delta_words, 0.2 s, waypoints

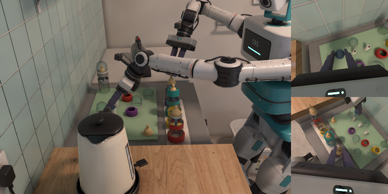R 97 514 1183, -33 87 -37, -75 0 66, 23. L -169 577 1027, -59 80 12, 20 0 98, 41. Base. Camera 679, -2 47 88, 100 4 0

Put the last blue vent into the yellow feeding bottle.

R left 9 up 28 away 2 cw 1 tipright 1 L up 26 close 5
